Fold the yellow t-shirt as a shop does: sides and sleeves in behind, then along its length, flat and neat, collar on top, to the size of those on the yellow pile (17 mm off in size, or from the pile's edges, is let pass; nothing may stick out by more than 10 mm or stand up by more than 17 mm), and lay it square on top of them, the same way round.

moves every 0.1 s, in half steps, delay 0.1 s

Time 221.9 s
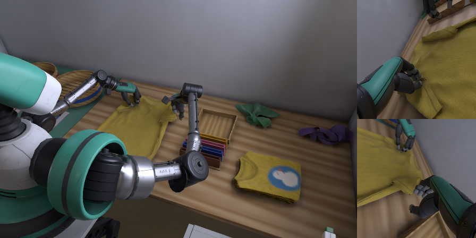C540 R496694487499600504461496592034t515522624i521571626m504571625r488572622l473574609e503662382 L440706522513599504406514470005t515463625i521444626m504444626r487443622l472442610e366662444

L492502498t500494499i500506499m500506499r500505500l500506500
L494500499t500493499i500507498m500506499r500505500l500506500
L497500498m500506499r500505500
Lt501491497m500503498r500505500
Lt503477491i498512495m500507496
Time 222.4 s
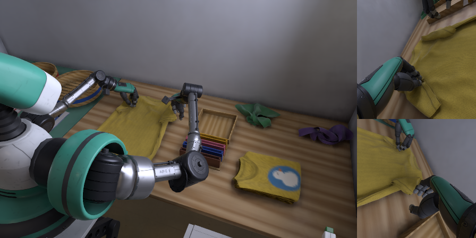C540 R496694487499600504461496592034t515522624i521571626m504571625r488572622l473574609e503662382 L438706521513599504406514470000t514461626i522448626m504449627r487450622l472451610e365663444

Lt505465483i497519492m501510494
Lt506463480i498521490m501511494
hold
Lt505467482m501512494
hold
Li498519491
